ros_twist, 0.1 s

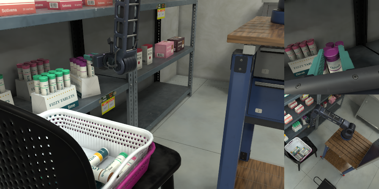R 965 33 662, 98 -21 -1, -21 -98 1, 32. Camera 171 981 945, 45 -82 -36, -88 -48 -1

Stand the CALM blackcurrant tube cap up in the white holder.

twist: {linear: {x: -0.001, y: -0.005, z: -0.011}, angular: {x: 0.00, y: 0.00, z: 0.00}}
gripper: {position: 0.022}
